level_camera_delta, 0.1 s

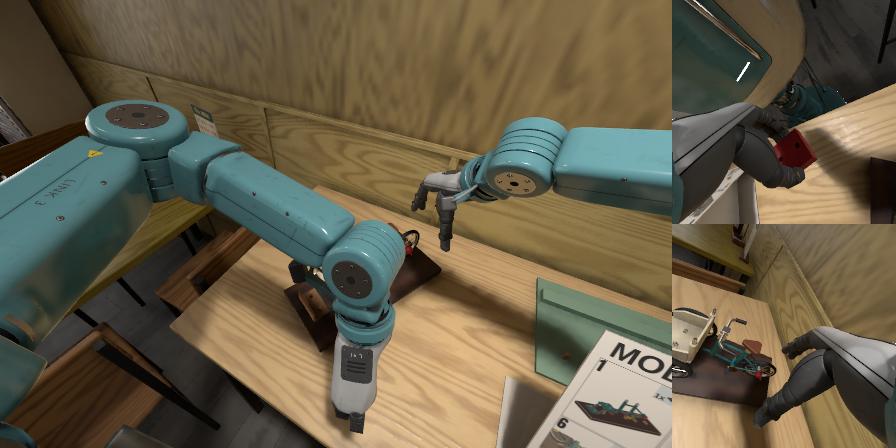R 179 365 376, 0 100 -1, -22 1 98, 95, tips 15 -8 124, 24 101 126, 6 102 126. L 30 440 136, 15 94 30, 13 -32 94, 49, tips 15 -15 124, 24 -79 125, 6 -79 125. Base. Head 18 44. Camera 584, 0 70 71, 100 0 0

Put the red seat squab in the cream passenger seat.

R500500500500500500501t500500501i500500500m500500500 L481473534503517502485t502483498i499509499m499509498 B500500500 E499500
